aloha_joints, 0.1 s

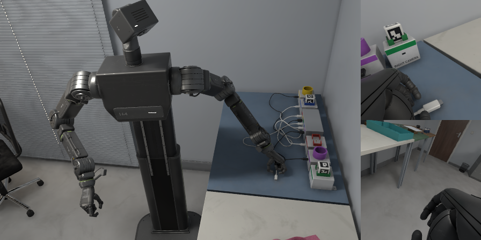R joints -31 42 -20 124 1 -41 64, 314 -196 106, 6 34 -94, 98 -17 0, 10, tips 14 23 91, 14 56 92, 5 37 62, -8 34 55, -18 33 50. L joints -57 23 29 72 -8 8 104, 38 581 16, 43 -11 -90, -24 -97 0, 12, tips 14 -22 91, 14 -57 91, 5 -36 62, -8 -34 56, -18 -33 50. Torso joints 929. Base. Camera 1147 277 1152, -81 -9 -58, -5 99 -9
[-0.996, 0.395, 0.514, 1.261, -0.142, 0.131, 1.816, 0.15, 0.014, -0.022, 0.091, 0.014, -0.057, 0.091, 0.005, -0.036, 0.062, -0.008, -0.034, 0.056, -0.018, -0.033, 0.050, -0.534, 0.726, -0.340, 2.160, 0.009, -0.718, 1.124, 0.13, 0.014, 0.023, 0.091, 0.014, 0.056, 0.092, 0.005, 0.037, 0.062, -0.008, 0.034, 0.055, -0.018, 0.033, 0.050, 0.929, 0.000, 0.000, 0.000]

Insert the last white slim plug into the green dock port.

[-0.932, 0.403, 0.492, 1.183, -0.156, 0.166, 1.793, 0.15, 0.014, -0.022, 0.091, 0.014, -0.057, 0.091, 0.005, -0.036, 0.062, -0.008, -0.034, 0.055, -0.018, -0.033, 0.050, -0.534, 0.726, -0.340, 2.160, 0.009, -0.718, 1.124, 0.13, 0.014, 0.023, 0.091, 0.014, 0.056, 0.092, 0.005, 0.037, 0.062, -0.008, 0.034, 0.055, -0.018, 0.033, 0.049, 0.929, 0.000, 0.000, 0.000]
